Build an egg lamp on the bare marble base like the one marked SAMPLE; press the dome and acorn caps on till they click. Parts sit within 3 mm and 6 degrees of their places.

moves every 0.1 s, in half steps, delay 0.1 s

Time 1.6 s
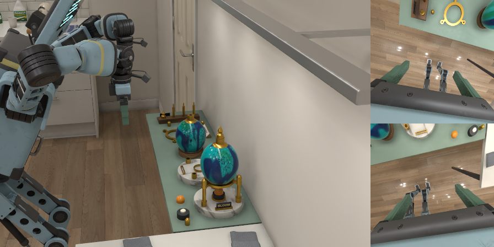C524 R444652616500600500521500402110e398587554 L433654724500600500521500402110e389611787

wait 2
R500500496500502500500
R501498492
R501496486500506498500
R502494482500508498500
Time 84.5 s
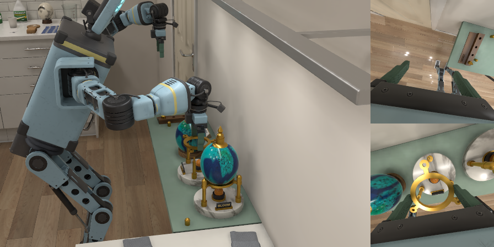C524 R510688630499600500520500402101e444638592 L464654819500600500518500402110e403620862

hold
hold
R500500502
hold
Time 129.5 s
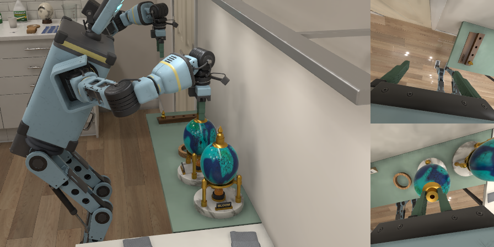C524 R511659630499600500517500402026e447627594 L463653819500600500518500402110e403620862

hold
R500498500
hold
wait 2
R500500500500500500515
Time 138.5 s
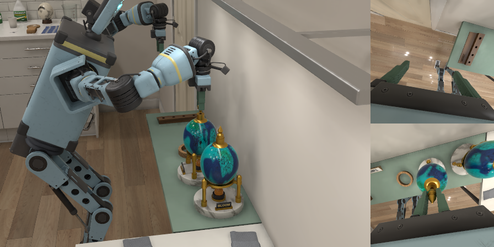C524 R511650630499600500518500402021e448624596 L464654819500600500518500402110e403620862

hold
hold
R500504502
R498508502
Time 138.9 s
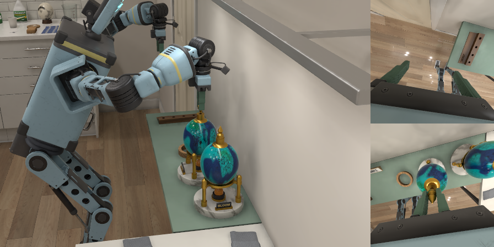C524 R511650630500600500518500402021e448624596 L464654819500600500518500402110e403620862

R498510502
R500508500
R500506500
R500506500
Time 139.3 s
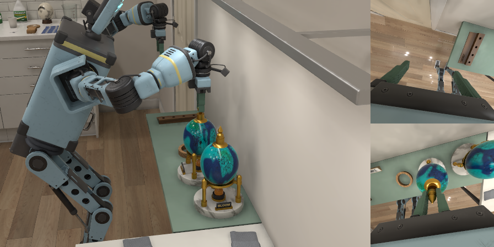C524 R511652631499600500518500402021e448624596 L464654819500600500518500402110e403620862

R500508500
R500508500
R500508500
R500510500
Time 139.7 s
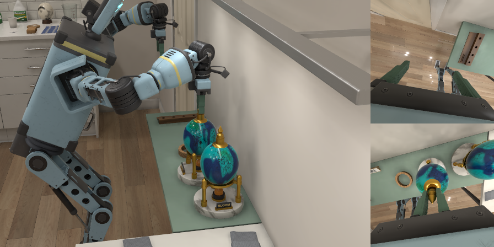C524 R511654631500600500518500402021e448625595 L464654819500600500518500402110e403620862

R500510500
R500508500
hold
R500506500
hold
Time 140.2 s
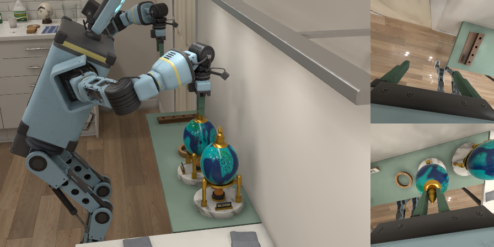C524 R511655631500600500518500402021e448626595 L463654819500600500518500402110e403620862

hold
R500500500
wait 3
R500500500500500500515
hold
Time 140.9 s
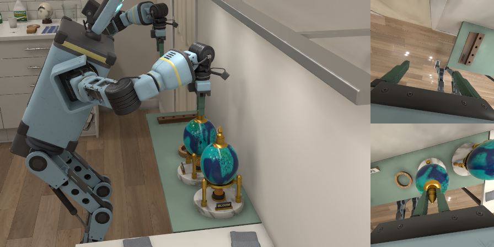C524 R511655631500600500518500402035e448626595 L463654819500600500518500402110e403620862

hold
hold
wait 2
R500486500500500500511
R500468500500500500534
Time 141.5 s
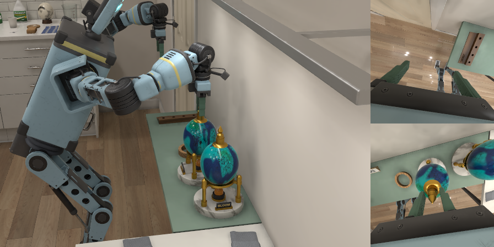C524 R511654631499600500518500402041e448625595 L464654819500600500518500402110e403620862

R500442500
R500424500500500500525e510460517
R500430500e508454517
R500450500e503462512
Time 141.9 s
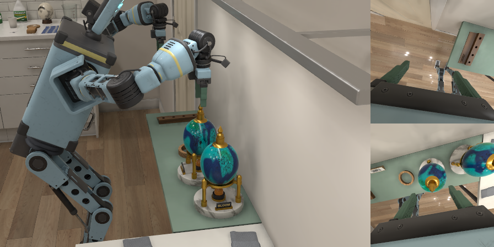C524 R511639631499600500518500402080e449618598 L463653819500600500518500402110e403620862

R500476500e499478506
hold
hold
hold
R485500515
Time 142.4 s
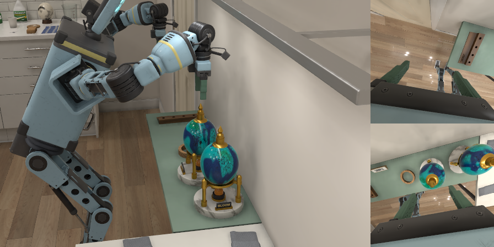C524 R511637631499600500518500402080e449616599 L464654819500600500518500402110e403620862

R465500529
R441500547
R426500559
R419498566
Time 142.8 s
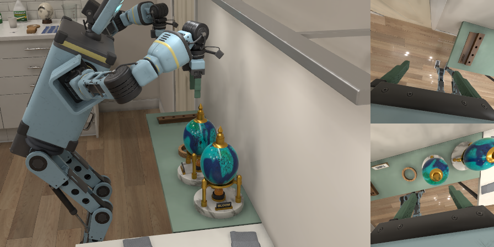C524 R501637638500600500518500402080e446617596 L464654819500600500518500402110e403620862

R421498565e488492495
R434500554e492488499
R454500538
R476500522
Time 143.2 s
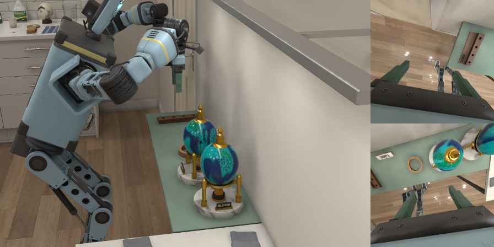C524 R486637651500600500518500402080e444615595 L463654819500600500518500402110e403620862

hold
hold
hold
hold
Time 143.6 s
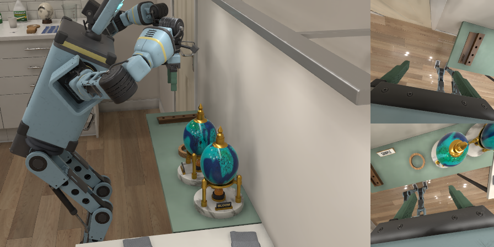C524 R485637652500600500518500402080e445615595 L464653819500600500518500402110e403620862

hold
hold
hold
hold
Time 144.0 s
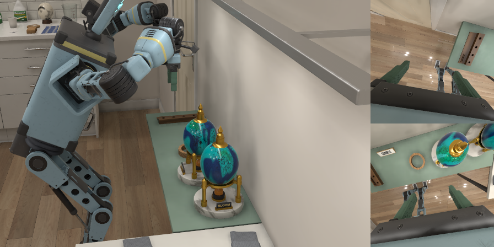C524 R485637652499600500518500402080e445615595 L464654819500600500518500402110e403620862

hold
hold
hold
hold
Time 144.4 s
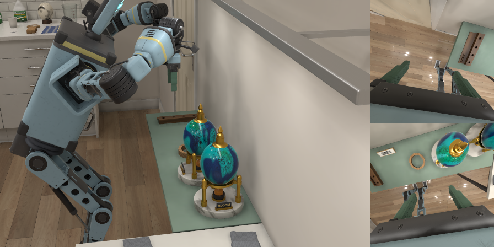C524 R485637652499600500518500402080e445615595 L463654819500600500518500402110e403620862

done
